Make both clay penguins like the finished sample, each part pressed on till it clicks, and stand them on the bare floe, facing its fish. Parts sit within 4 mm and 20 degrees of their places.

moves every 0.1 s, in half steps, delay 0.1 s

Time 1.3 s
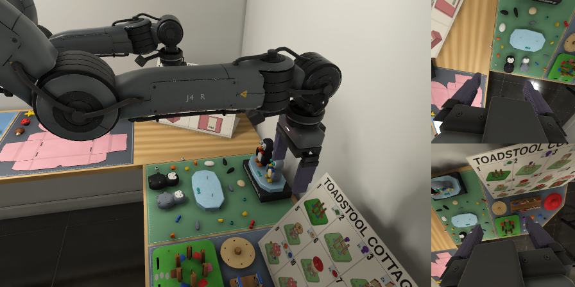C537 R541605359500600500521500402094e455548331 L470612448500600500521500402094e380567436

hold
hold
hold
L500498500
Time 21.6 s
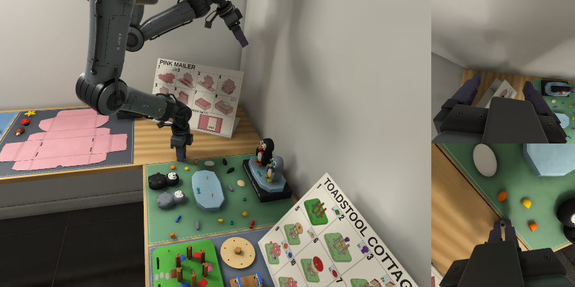C537 R472690469500600500475500403012e432585406 L532592548556583508514500401094e421587530

R499470498500502500500
R498448490500510500500
R496434478500524500500
R489444454500548500500
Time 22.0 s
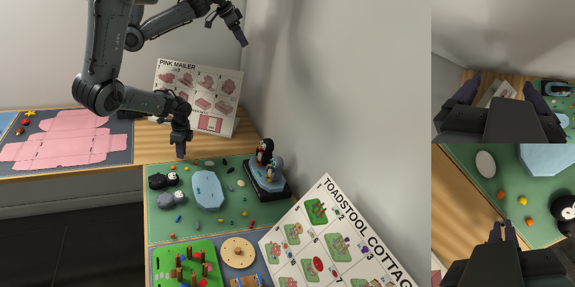C537 R472681467500600500469500405012e429584400 L532592548556583508514500401094e421587530

R485464434500568500500
R484484424498578501500e427464495
R486498427498578501500e425462511
R489502434499570498500
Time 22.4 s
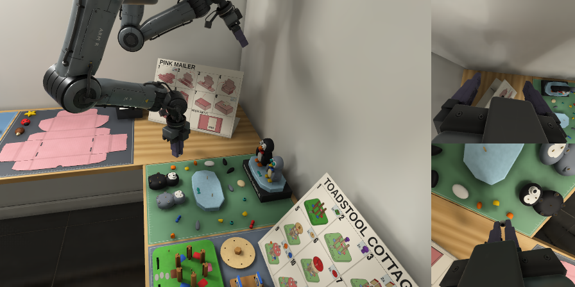C537 R469674453499600500426500433012e413576399 L532592548556583508514500401094e421587530

R488502442499560498500
R490504456500544500500
R496506473500528500500
R498504486500516500500
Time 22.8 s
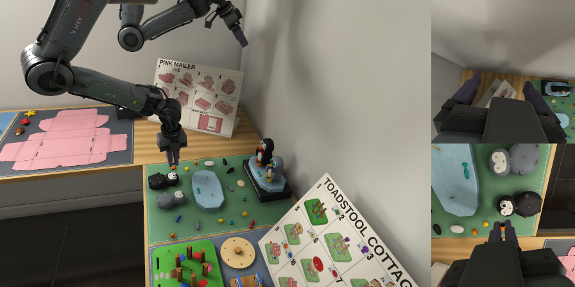C537 R467675441500600501405500468012e403570404 L532592548556583508514500401094e421587530

R498504492498508501500
R501502497500504500500
hold
R500500500
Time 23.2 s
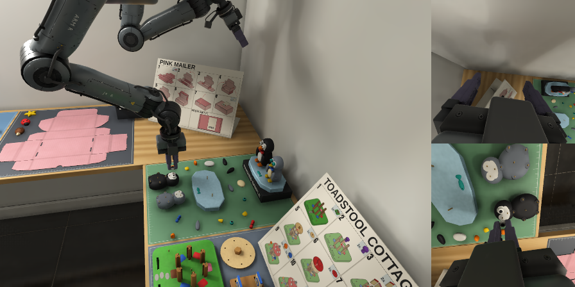C537 R467675440500600500403500474012e403570406 L532592548556583508514500401094e421587530

hold
hold
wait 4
R500514500
R499524498
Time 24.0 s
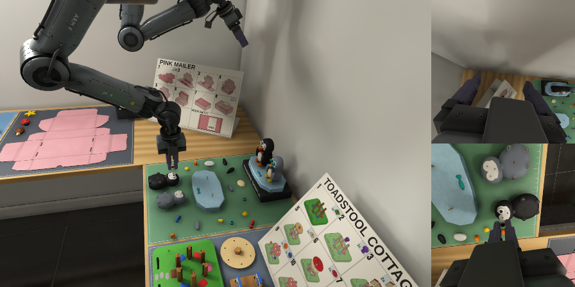C537 R467676440500600500404500473012e403570406 L532592548556583508514500401094e421587530

R500520500
R500512500
R500508500
R500506500
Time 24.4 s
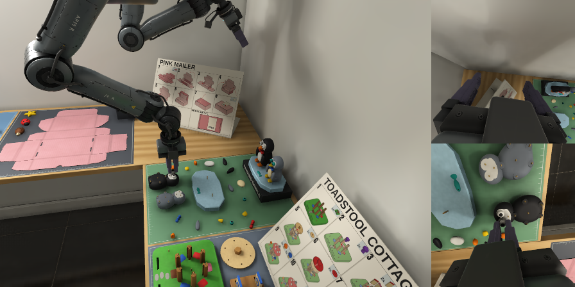C537 R467680440500600500404500474012e404571408 L532592548556583508514500401094e421587530

R500506500
R500508500
hold
hold
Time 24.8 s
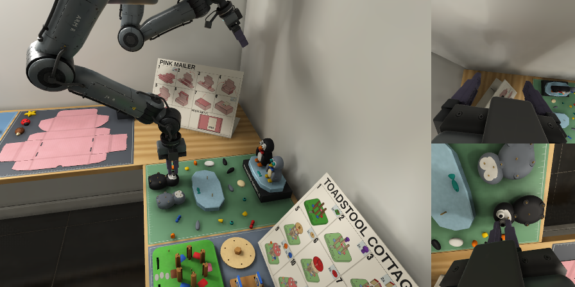C537 R467681440500600500404500473012e404571408 L532592548556583508514500401094e421587530

R500504500
R500506500
R500510500
R500512500
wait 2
R500506500
R500502500500498500510
R500500500500498500506
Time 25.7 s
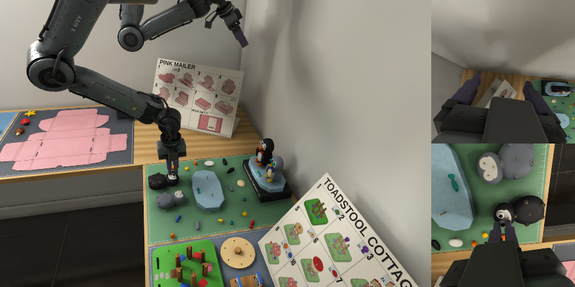C537 R467681440500600500404500473012e405571408 L532593548556583508514500401094e421587530

R500500500500500500500
hold
hold
hold
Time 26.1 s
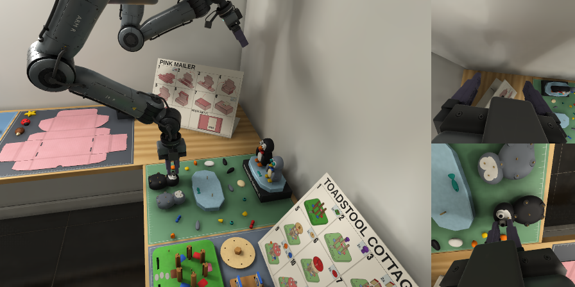C537 R467681440500600500404500473018e405571408 L532592548556583508514500401094e421587530

R500498500
R500486500e497498488
R499474494
R503470463493504499500
R506474429484508499503
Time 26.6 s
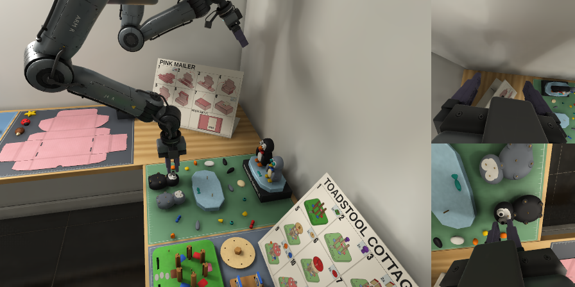C537 R467677438500600499404500474018e403570404 L532592548556583508514500401094e421587530

R510484398478512499500
R513494381475514498500e510500456
R512498375475514498500e512500455
R513498372474514497503e514500458
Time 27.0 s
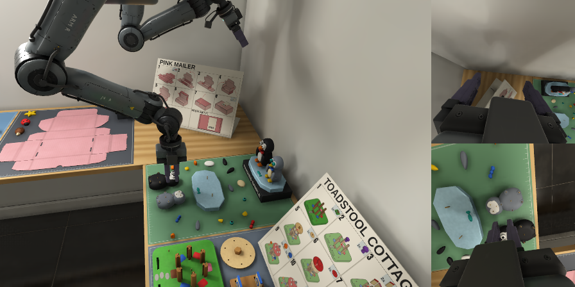C537 R470674415500598483402497483020e404569395 L532592548556583508514500401094e421587530

R513500372474514497500
R512500375473512495500
R511504387474512497500
R510510403479510497500e521508479
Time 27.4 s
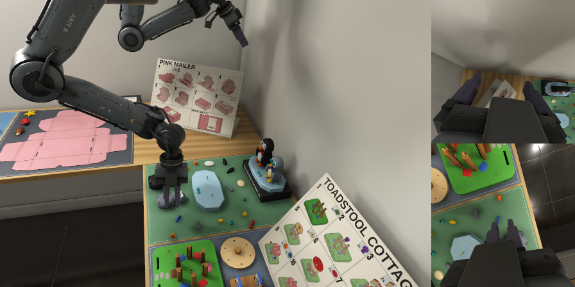C537 R473674387501593464400498493021e407570389 L532592548556583508514500401094e421587530

R509518434485506496500e518508487
R503524463492504497500e513510500
R500522487497502499500
R501514497
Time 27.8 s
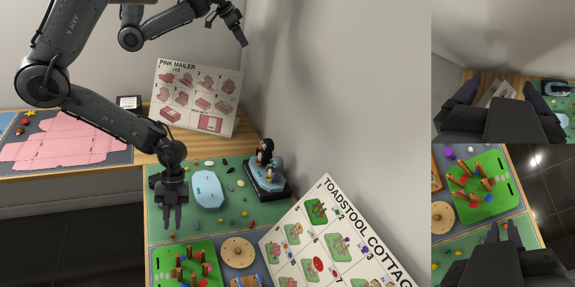C537 R474679375501589455400500498021e411572388 L532593548556583508514500401094e421587530

hold
hold
hold
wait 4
R497520499500498500500
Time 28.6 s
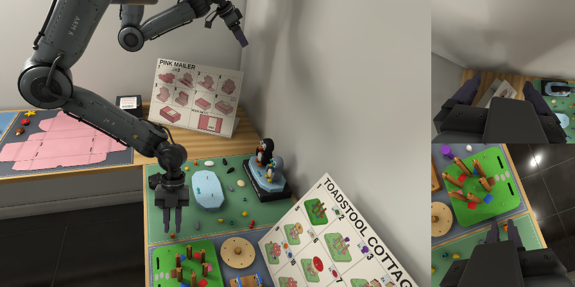C537 R474680375501589455400500498021e411572388 L532592548556583508514500401094e421587530

R497538499500496500500
R500536500
R500526500500498500497
R500514500500500500496
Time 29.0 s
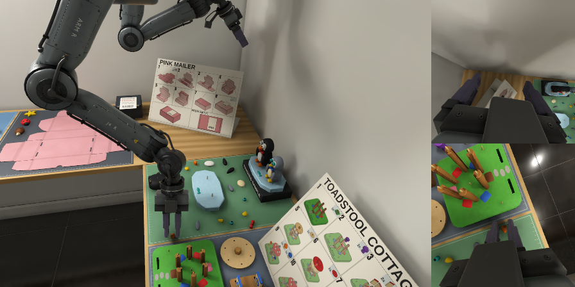C537 R474686374502589455400500496021e413574390 L532592548556583508514500401094e421587531

hold
hold
hold
R500500500500500500497
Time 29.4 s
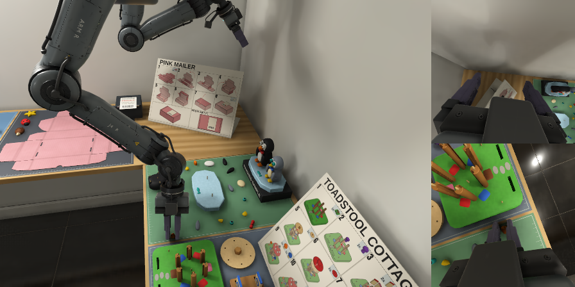C537 R474687374502589455400500496017e414575391 L532592548556583508514500401094e421587530

R500500500
R500500500500500500497
hold
hold
